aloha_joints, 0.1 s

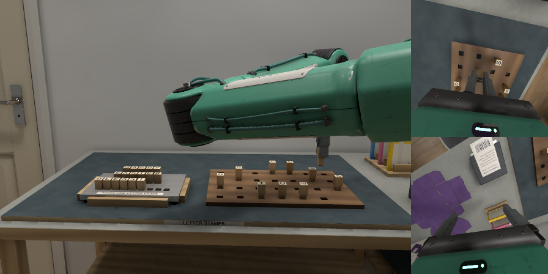R joints 106 8 -87 81 -75 97 -105, 575 64 246, 0 0 -100, 0 100 0, 110. L joints 60 69 -51 116 85 -103 146, 498 390 104, 1 -1 -100, -97 -24 0, 16. Torso joints 577. Base. Camera -357 418 320, 93 30 -22, 30 -95 -1
[1.039, 1.206, -0.887, 2.016, 1.482, -1.795, 2.552, 0.14, 1.848, 0.139, -1.526, 1.419, -1.312, 1.692, -1.840, 1.00, 0.577, 0.000, 0.000, 0.000]

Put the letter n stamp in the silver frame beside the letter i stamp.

[0.997, 1.350, -0.856, 2.034, 1.529, -1.749, 2.452, 0.00, 1.848, 0.140, -1.526, 1.419, -1.312, 1.692, -1.840, 1.00, 0.577, 0.000, 0.000, 0.000]
